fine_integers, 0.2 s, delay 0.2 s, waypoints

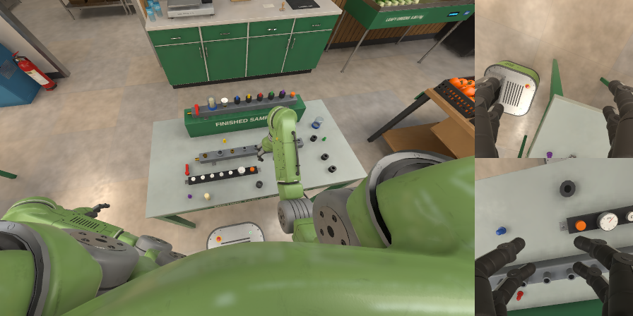R 425 -221 987, 0 0 -100, 16 99 0, 58, tips 18 -42 147, 18 32 147, -18 32 147, -18 -32 147. L 249 491 968, 0 0 -100, 94 33 0, 126, tips 18 74 147, 18 -74 147, -18 -74 147, -18 74 147. Base. Head -10 62. Camera 98 -11 1642, 46 -8 -88, -18 -98 0
42453,-22081,98689,2585,31293,-37,5849,1842,-4211,14675,1842,3237,14688,-1842,3237,14688,-1842,-3237,14687,24869,49104,96784,18119,25651,1,12610,1842,7400,14657,1842,-7407,14654,-1842,-7407,14654,-1842,7408,14654,0,0,0,-1793,10795

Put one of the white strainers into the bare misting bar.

38644,-15548,98756,3050,31267,-63,3358,1843,-2811,14628,1842,2138,14586,-1842,2138,14586,-1842,-2141,14585,24691,49103,96840,18202,25575,100,12610,1842,7401,14657,1842,-7409,14653,-1842,-7409,14653,-1842,7409,14653,-74,-3,2,-1808,10784
